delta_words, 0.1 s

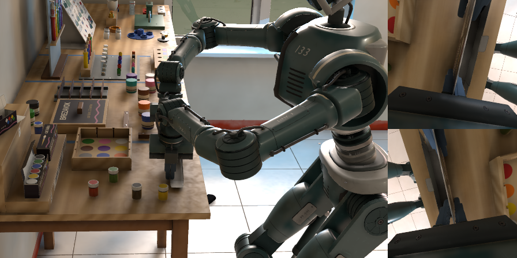R -40 741 1578, 2 98 -22, -100 0 -7, 12. L -34 764 1455, -2 96 28, 100 1 5, 0. Base. Camera 780, 2 40 92, 100 -4 0

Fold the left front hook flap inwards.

R down 4 near 4 tipaway 0 L down 1 tipaway 0 close 1
